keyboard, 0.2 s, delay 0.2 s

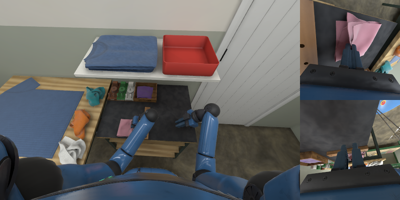R 177 705 318, -60 80 3, -5 0 -100, 15. L -114 760 329, -54 84 10, -84 -54 -1, 3. Head 3 54. Camera 794, 0 81 58, 100 0 0

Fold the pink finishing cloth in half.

L> x2
